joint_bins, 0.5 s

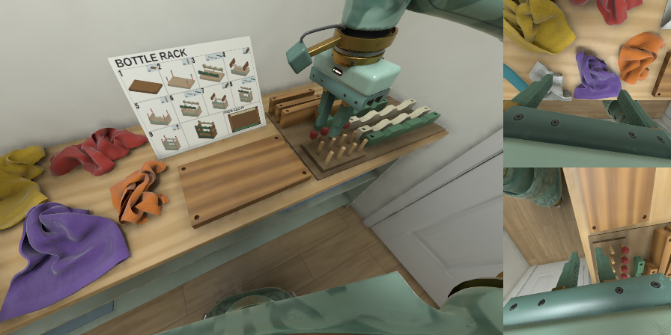R joints 123 50 -85 121 -118 132 -80, 413 -215 233, 1 -8 -100, 97 25 -1, 27. L joints 148 72 -113 94 160 -142 77, 450 458 269, 0 0 -100, 0 -100 0, 110. Torso joints 238. Base. Camera 183 -15 444, 59 -12 -80, -20 -98 0

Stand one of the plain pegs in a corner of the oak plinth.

120 129 124 119 116 137 185 64 128 128 128 128 128 128 128 255 128 128 128 128
